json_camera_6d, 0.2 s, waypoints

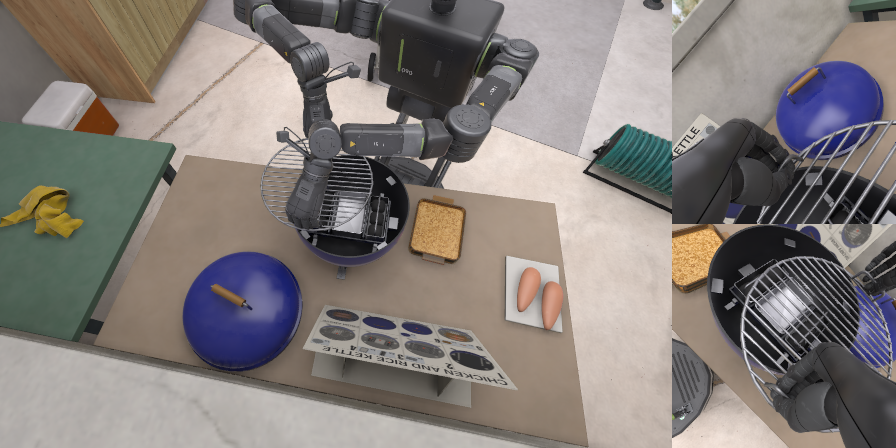R -25 -260 942, 7 6 100, 6 100 -6, 0, tips 16 46 122, 22 53 126, 4 47 123, -13 48 122, -28 50 109. L -81 -16 825, 4 44 89, 50 -78 37, 0, tips 17 -50 121, 21 -58 125, 5 -45 123, -12 -49 122, -27 -51 109. Base. Camera 973, -3 -45 -89
{"right": {"position": [-0.025, -0.260, 0.942], "rotation": [0.995, -0.069, -0.070, 0.064, 0.996, -0.064], "gripper": 0.000, "thumb": [0.016, 0.046, 0.122], "index": [0.022, 0.053, 0.126], "middle": [0.004, 0.047, 0.123], "ring": [-0.013, 0.048, 0.122], "little": [-0.028, 0.050, 0.109]}, "left": {"position": [-0.081, -0.016, 0.825], "rotation": [-0.864, -0.434, 0.255, 0.502, -0.783, 0.366], "gripper": 0.000, "thumb": [0.017, -0.050, 0.121], "index": [0.021, -0.058, 0.125], "middle": [0.005, -0.045, 0.123], "ring": [-0.012, -0.049, 0.122], "little": [-0.027, -0.051, 0.109]}, "base": [0.000, 0.000, 0.000]}

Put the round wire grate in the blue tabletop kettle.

{"right": {"position": [-0.024, -0.261, 0.941], "rotation": [0.995, -0.066, -0.071, 0.061, 0.996, -0.065], "gripper": 0.000, "thumb": [0.019, 0.070, 0.109], "index": [0.019, 0.033, 0.117], "middle": [0.004, 0.043, 0.121], "ring": [-0.012, 0.045, 0.120], "little": [-0.027, 0.049, 0.109]}, "left": {"position": [-0.081, -0.016, 0.823], "rotation": [-0.864, -0.434, 0.255, 0.502, -0.783, 0.367], "gripper": 0.000, "thumb": [0.019, -0.070, 0.109], "index": [0.020, -0.043, 0.118], "middle": [0.005, -0.040, 0.121], "ring": [-0.012, -0.050, 0.122], "little": [-0.027, -0.051, 0.109]}, "base": [0.000, 0.052, -0.021]}
